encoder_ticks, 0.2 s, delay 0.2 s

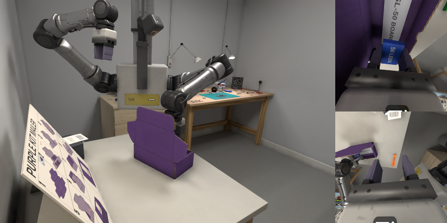R joints 140 34 -98 102 -53 105 -68, 402 -151 410, 10 -9 -99, -70 -71 0, 50. L joints 116 23 -126 90 116 -68 -81, 569 129 95, 0 1 -100, -71 70 1, 41. Torso joints 398. Base. Camera 1260 33 437, -95 10 -29, 9 99 4
3643,2440,931,3207,1449,3239,1275,50,3363,2311,617,3070,3363,1280,1131,41,398,0,0,2048

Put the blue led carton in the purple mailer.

3643,2440,931,3206,1449,3239,1275,50,3285,2316,633,3069,3290,1306,1160,39,398,0,0,2048
